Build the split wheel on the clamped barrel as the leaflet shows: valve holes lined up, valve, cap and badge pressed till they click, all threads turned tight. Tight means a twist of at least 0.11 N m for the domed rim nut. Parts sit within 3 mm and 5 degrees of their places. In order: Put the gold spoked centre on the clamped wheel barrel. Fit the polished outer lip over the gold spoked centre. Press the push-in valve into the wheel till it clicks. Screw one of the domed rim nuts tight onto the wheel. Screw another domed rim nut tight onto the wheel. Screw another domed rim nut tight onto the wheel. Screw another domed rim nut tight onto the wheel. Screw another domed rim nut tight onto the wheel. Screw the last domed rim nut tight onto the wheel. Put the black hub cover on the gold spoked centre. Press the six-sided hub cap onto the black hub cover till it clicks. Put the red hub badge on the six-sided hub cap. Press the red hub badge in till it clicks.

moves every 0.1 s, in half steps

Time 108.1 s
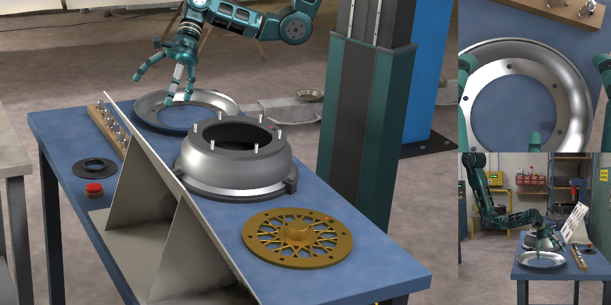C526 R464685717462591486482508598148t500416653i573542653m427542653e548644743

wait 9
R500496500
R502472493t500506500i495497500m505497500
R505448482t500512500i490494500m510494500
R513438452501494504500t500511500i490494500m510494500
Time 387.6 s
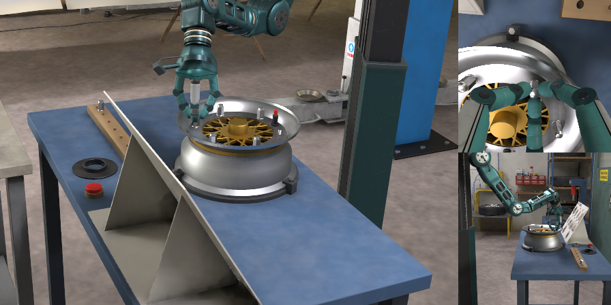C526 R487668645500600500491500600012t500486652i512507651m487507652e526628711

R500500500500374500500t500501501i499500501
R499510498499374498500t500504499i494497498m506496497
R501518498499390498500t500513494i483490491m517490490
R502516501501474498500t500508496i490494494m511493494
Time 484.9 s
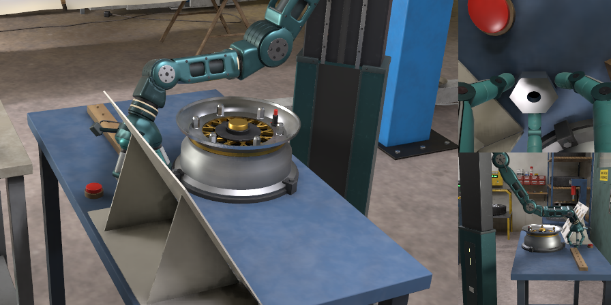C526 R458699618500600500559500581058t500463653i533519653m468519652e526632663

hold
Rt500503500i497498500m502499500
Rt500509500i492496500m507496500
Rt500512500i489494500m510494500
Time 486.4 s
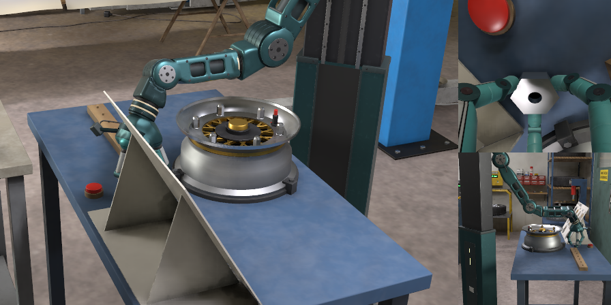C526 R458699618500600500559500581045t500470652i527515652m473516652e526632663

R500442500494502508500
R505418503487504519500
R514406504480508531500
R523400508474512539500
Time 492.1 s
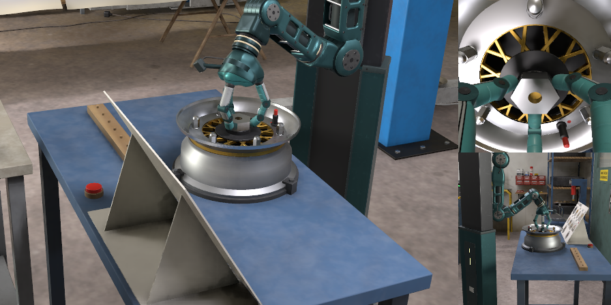C526 R511670643499600499558501582050t500467652i529517652m471517652e571644687

R498496501t500498500i501501500m499501500
R493474498t500498500i502501500m499501500
R484452494495502506500t500502500i498499500
R456450486487508519500t500510497i486492495m514492495
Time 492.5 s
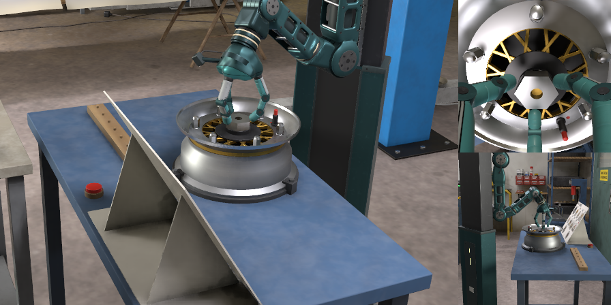C526 R509665642498600498558503581053t500466652i530517652m469518652e568645686

R428462475478512531500t500513496i483490493m517490494
R411476468472514540500t500512496i484491493m517490494
R406488465470514540500t500497502i504502503m497501503
R404494464477514530500t500490504i513507506m489507505
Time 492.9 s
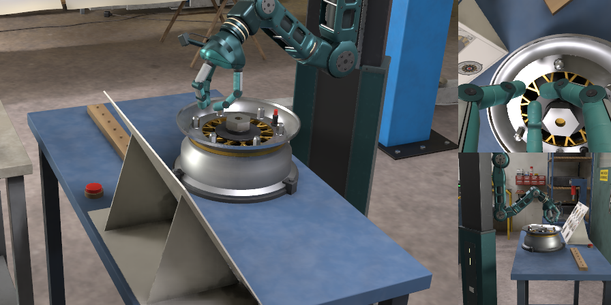C526 R492659636473595482561531573021t500478649i514508647m485509647e567645685

R403498460489512518500m488507505
R398500457494508508500
R398504457497506505500
R400506457
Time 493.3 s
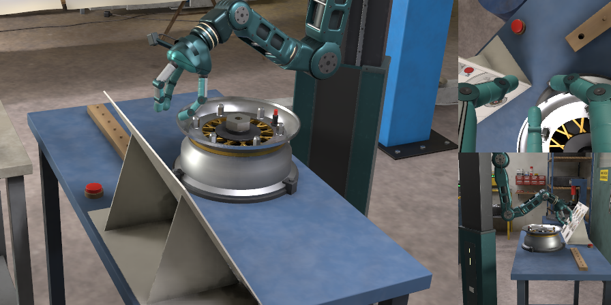C526 R471659627464591479563540566046t500468652i527516652m473515652e554644679

R402508456500500500500
R402510456509498487500
R402514456517498474500
R410514458521496467500
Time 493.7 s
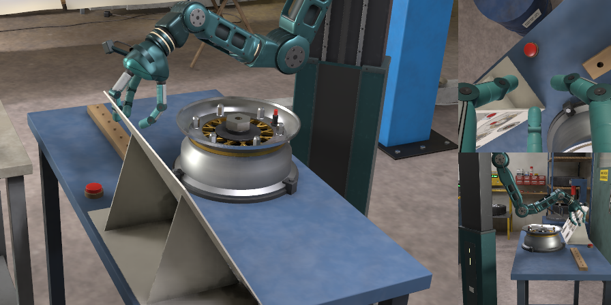C526 R451661618473595484566531569047t500468652i527516652m473516652e532636667

R422518462521496465500
R437520471520498467500
R449526475515500475500
R463532480511498482500
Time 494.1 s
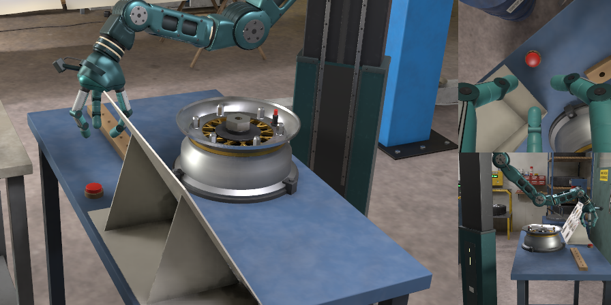C526 R437666612496600497569505572047t500468652i527516652m473516652e510618656

R480536489505498490500
R493534496
R498524501
R500508500
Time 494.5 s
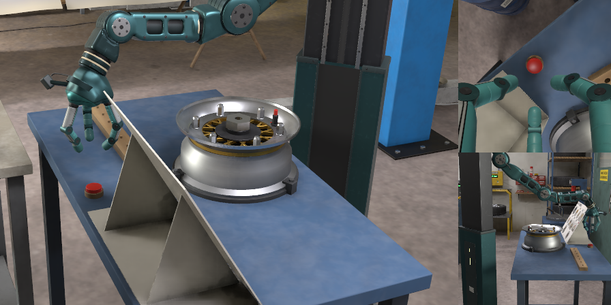C526 R434672611500600500568500573047t500468652i527516652m473516652e505611653

hold
hold
R502502499
R500512500e500512500
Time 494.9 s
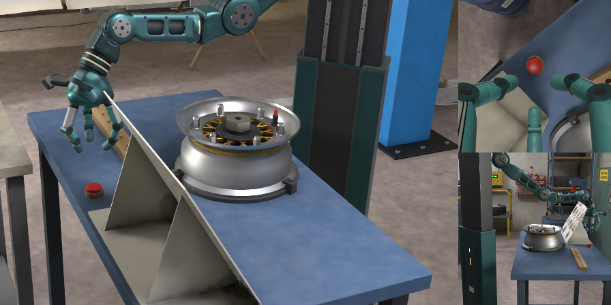C526 R434672611500600500568500573047t500468652i527516652m473516652e505611654

R500528500e500528500
R500544500e499540498
R500554500e499542498
R500552500e499540498
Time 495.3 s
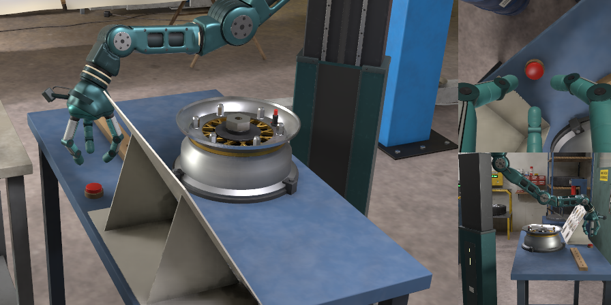C526 R434680611500600500568500573047t500468652i527516652m473516652e505618654

R500542500e500540500
R500536500e500540500
R500538500e500540500
R500534500e500542500
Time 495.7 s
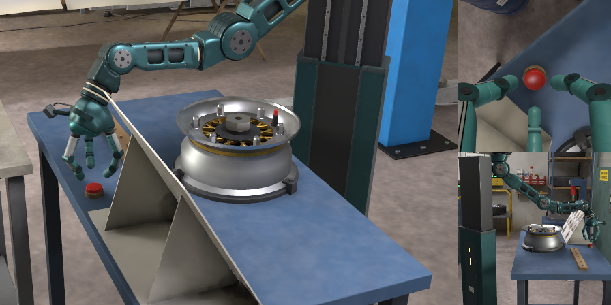C526 R434689611500600500568500573047t500468652i527516652m473516652e505626654

R500522500e500538500
hold
hold
hold
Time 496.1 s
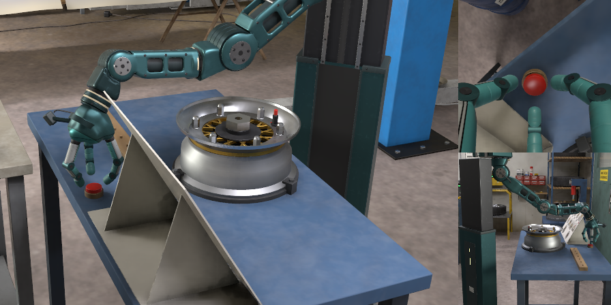C526 R434692611500600500568500573047t500468652i527516652m473516652e505631654

hold
hold
R502512499
R502524499
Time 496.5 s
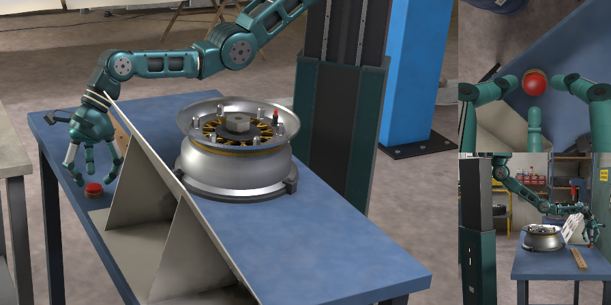C526 R434692611500600500568500573047t500468652i527516652m473516652e505631654

R504530499
R500522500500502500500
R500512500
hold
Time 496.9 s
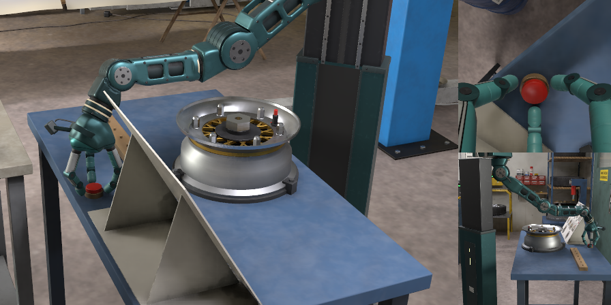C526 R434697611500600500569500572047t500468652i527516652m473516652e505631653

hold
Rt500502500i498499500m502499500
Rt500508500i493496500m507496500
Rt500512500i490494500m510494500
Rt500512500i490494500m510494500
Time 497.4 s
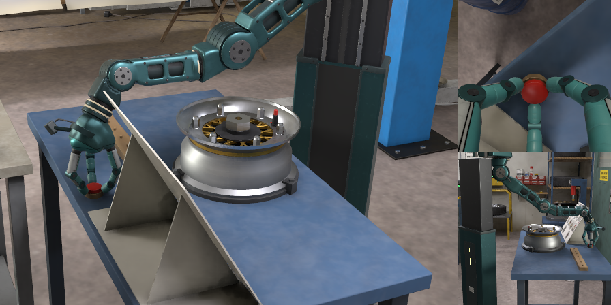C526 R434697611500600500569500572031t500477653i521512653m479512653e505631653

Rt500501499i498499499m502499499
Rt500503498i495497497m505497497
hold
Rt500505499i494496498m506496498
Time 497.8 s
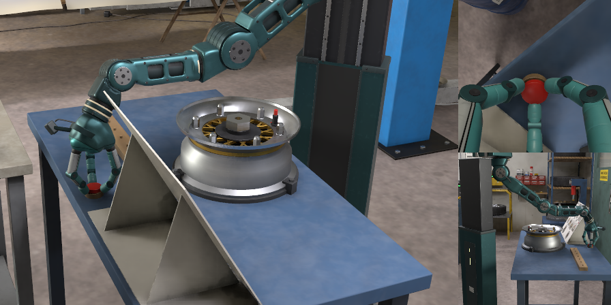C526 R434697611500600500569500572029t500477652i520512652m480511652e505631653

hold
hold
hold
hold
R500492500e500490500
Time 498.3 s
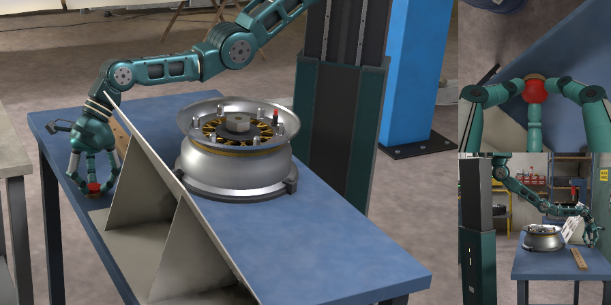C526 R434697611500600500569500572029t500477653i520511653m480511653e505631653

R500476500e500476500
R500458500e500462500
R502448501e500458500
R502444501e502456499
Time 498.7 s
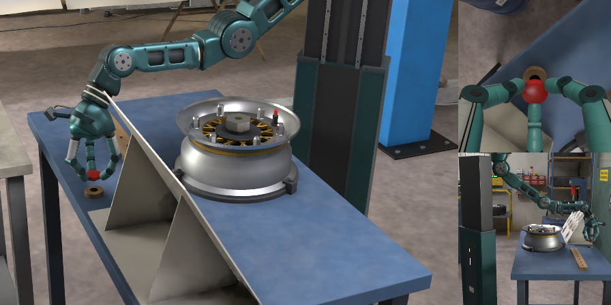C526 R434688611500600500569500572029t500477653i520511653m480511653e505624653

R502448501e500454500
R500452500e498452499
R500458500e498452499
R500468500e498450499
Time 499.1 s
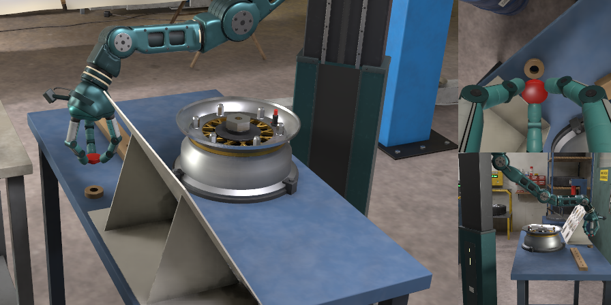C526 R435679611500600500569500572029t500477653i520511653m480511653e505615653

R500484500
R500496500
hold
hold
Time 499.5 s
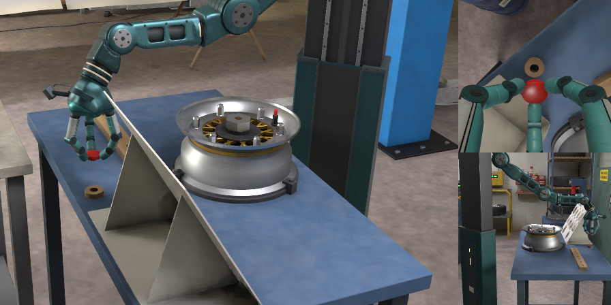C526 R434678611500600500569500572029t500477653i520511653m480511653e505611653

hold
R508476506499500502500
R519454513496500507500
R532456524492502515500
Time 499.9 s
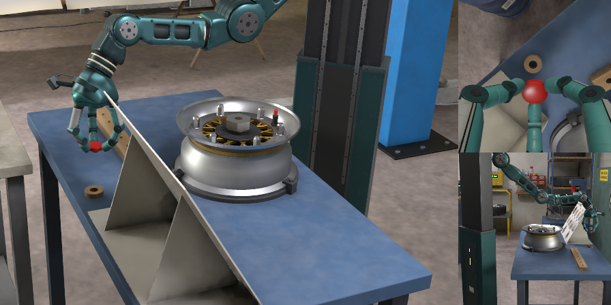C526 R436672612496600498569504572029t500477653i520511653m480511653e508616655

R542468529489502520500
R549478533486502525500
R557478537484502530500
R572478546479504535500
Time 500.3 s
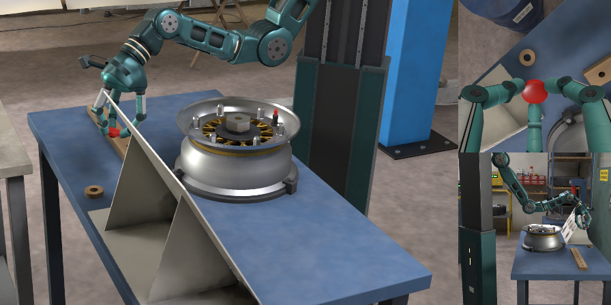C526 R446666619477596487567526569029t500477653i520511653m480511653e526632665

R586474552480506533500
R595474553486504523500
R596474551
R595478547
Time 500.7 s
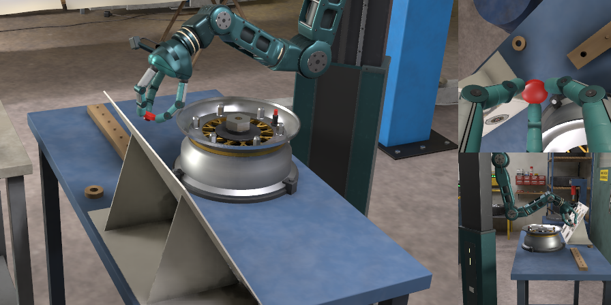C526 R465661630463590480564541565029t500477653i520511653m480511653e550643677

R597480545502496499500
R598484542504492499500
R601484537508488491500
R601484533515484479500
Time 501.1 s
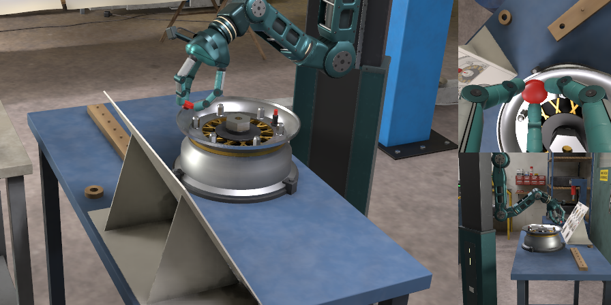C526 R486657638467592481561537570029t500477653i520511653m480511653e566644685

R598488528524482468500
R591494519528480460500
R581502512526480461500
R571510508521482467500
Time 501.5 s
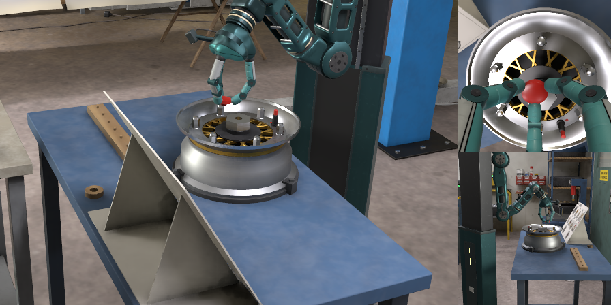C526 R504656643492600495556509582029t500477653i520511653m480511653e563644683

R557522504516484477500
R534532502509490487500
R515530502
R502516499
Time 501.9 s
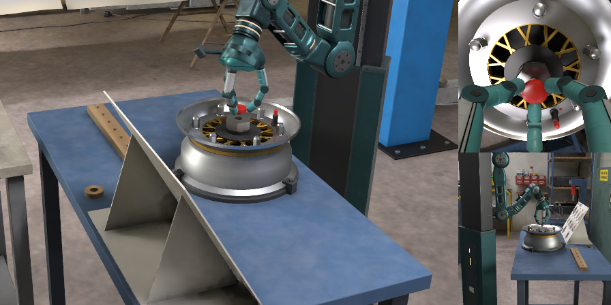C526 R511662643500600500552500586029t500477653i520511653m480511653e565644684

R499506498
hold
R500500500
R500500500
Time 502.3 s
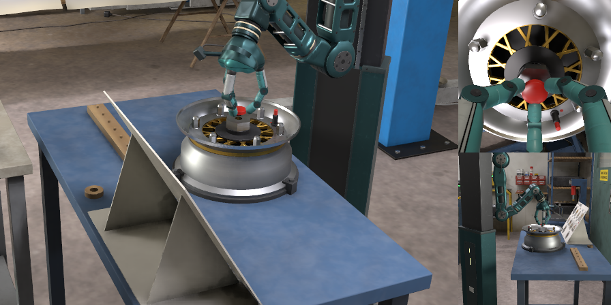C526 R511662643500600500552500586029t500477653i520511653m480511653e566644684

R500504500
R500510500
R500512500
R500510500
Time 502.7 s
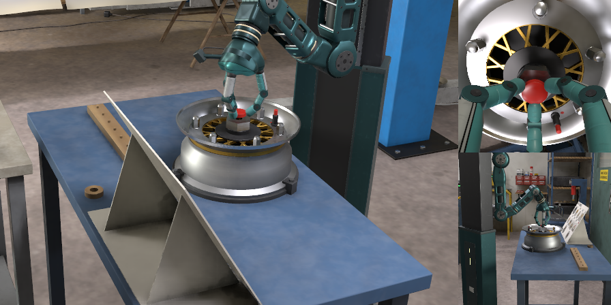C526 R511664643500600500552500586029t500477653i520511653m480511653e567644685

R500510500
R500510500
hold
hold
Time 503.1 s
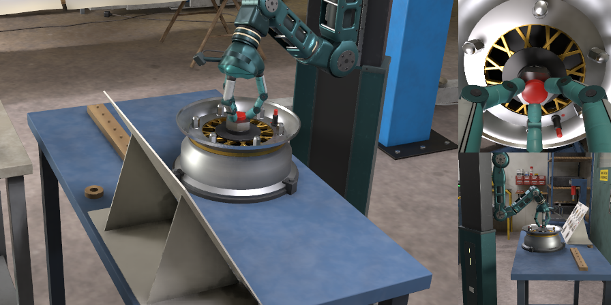C526 R511666643500600500552500586029t500477653i520511653m480511653e568644686

hold
Ri496497498m504497498
Rt500502499i498499499m502499499
Rt500499500i501500500m499500500
R500498500i501501500m499501500
R500492500t500498500i502501500m498501500
R500486500t500497500i502501500m498501500
R500482500t500495500i504502500m496502500
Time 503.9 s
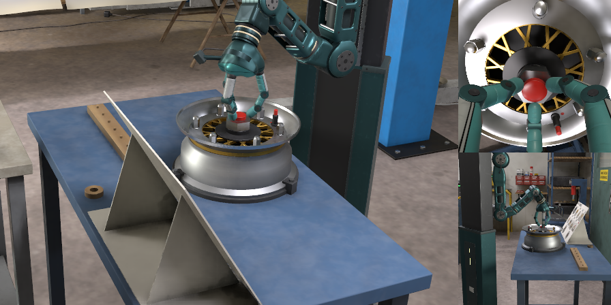C526 R511664643500600500552500586034t500475653i522513653m478513653e567644685

R500484500i504502500m496502500
R500490500t500497500
hold
R500498500
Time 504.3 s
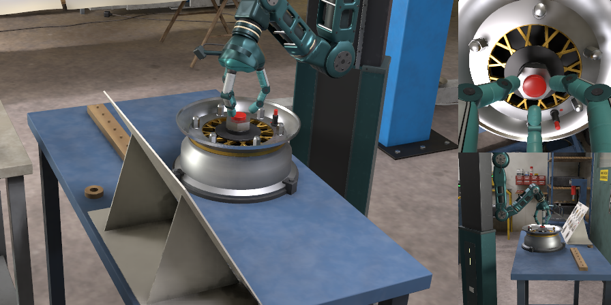C526 R511662643500600500552500586042t500470653i526515653m475515653e565644684

Rt500504500i497498500m503498500
Rt500510500i492495500m508495500
Rt500513500i489494500m511494500
Rt500513500i489494500m511494500
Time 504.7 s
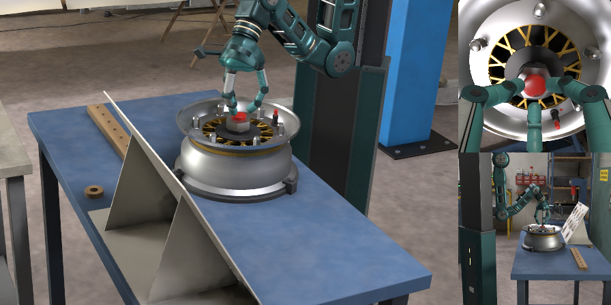C526 R511662643500600500552500586027t500479653i519511653m481511653e565644684

Rt500504498i495497498m505497498
Rt500514493i482490490m518490490
Rt500503500i496498500m504498500
Rt500507498i491495496m509495496
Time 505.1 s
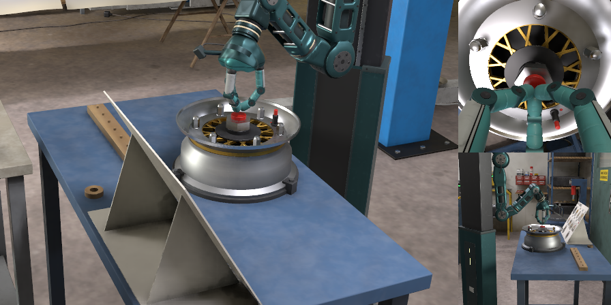C526 R511662643500600500552500586000t500491650i507504649m493504649e565644684

Rt500509496i489494493m511494493
Rt500499501i501500501m499500501
Rt500502500i497498499m503498499
Rt500497502i504502503m496502503
Rt500502499i497499499m503498499
Rt500498501i502501502m498501502
hold
Rm498501501
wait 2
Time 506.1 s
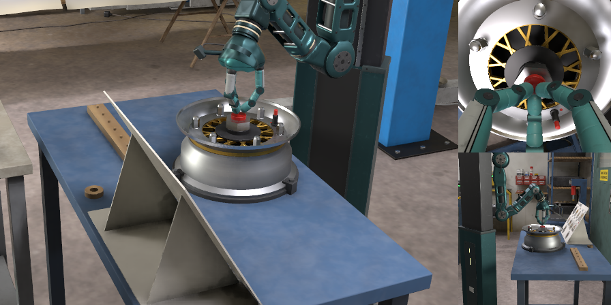C526 R511662643500600500552500586005t500489652i509505652m491505652e565644684

R500504500
R500506500
R500508500
R500506500
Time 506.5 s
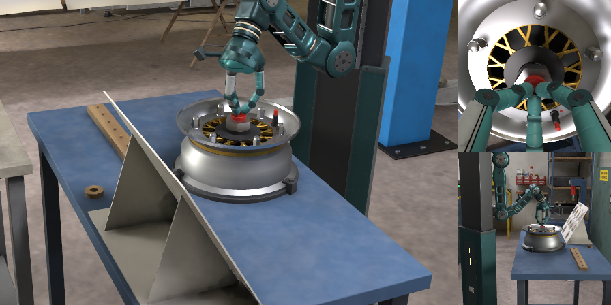C526 R511663643500600500552500586005t500489652i509505652m491505652e566644685

R500506500
R500508500
R500510500i501501500
R500512500i501501501m499500501
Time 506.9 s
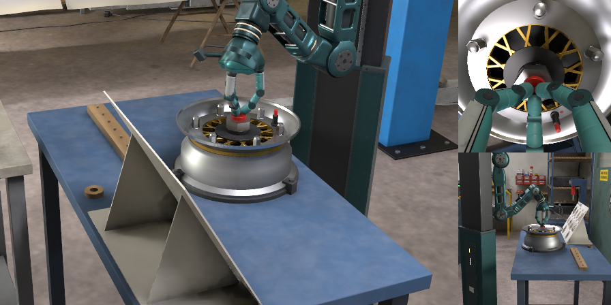C526 R511663643499600500552501586005t500489652i509505652m491505652e566644685

R500516500
R500518500
Ri502501501
Rt500499501
Ri502501502m499501502
hold
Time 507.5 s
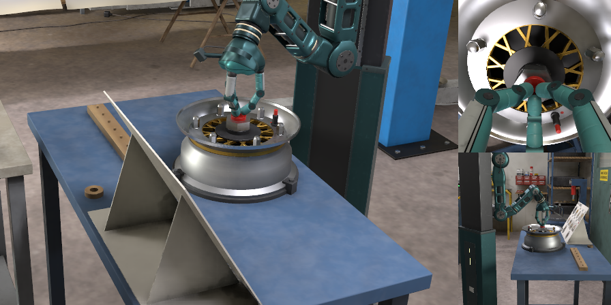C526 R511663643499600499552501586005t500489652i509505652m491505652e567644685

R500512500t500495501i505503502m495503502
R498494499500498500500t500488501i512507502m489506502
R490472495499492502500t500481500i519511501m482510501
R473450485493480512500t500481499i519511500m480512500
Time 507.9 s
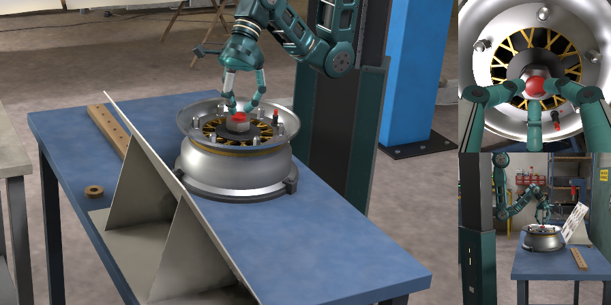C526 R509660642498600499548502588033t500474653i522513653m479512653e565645684

R457442475487470520500t500484499i515509499m484509499
R452444470485464527500t500490500
R454448470486460529500
R460452472490462528500
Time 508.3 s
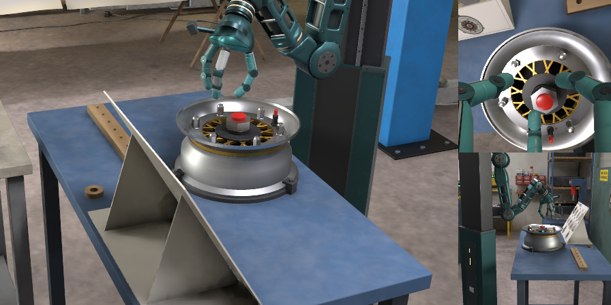C526 R499648636481597486522518596060t500462653i533519652m467519652e556644680

R467456474491466528500
R472458475495470524500
R477462478495474520500
R482472480496480516500
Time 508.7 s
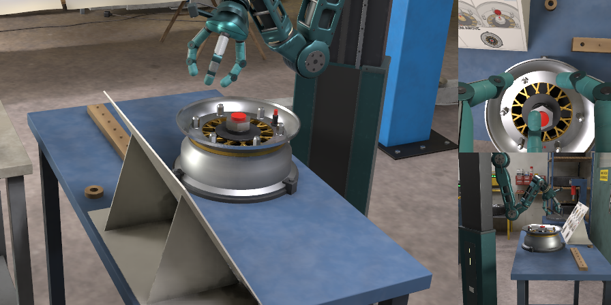C526 R494640631469592477498524597061t500462653i534519652m466519652e549643677

R487486485497486511500
R493494490498492507500
R497498497
hold
hold
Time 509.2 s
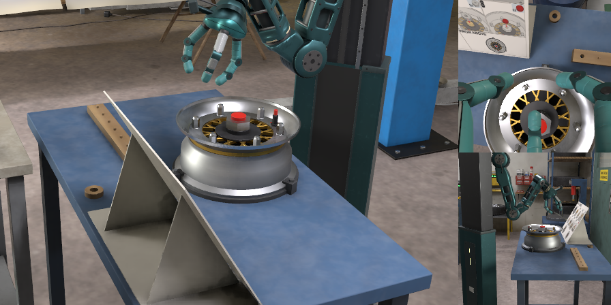C526 R492639629466591474492525597061t500462653i534519652m466519652e548642677

hold
hold
hold
R501502502
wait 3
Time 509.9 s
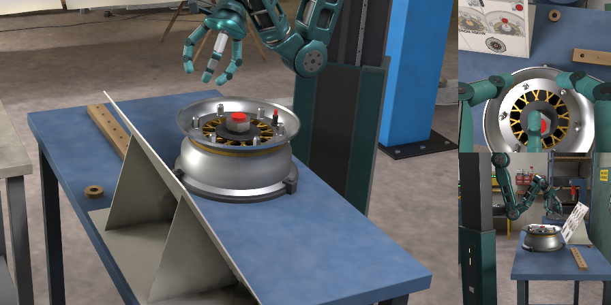C526 R492639629466591474492525597061t500462653i534519652m466519652e548642677

hold
hold
hold
hold
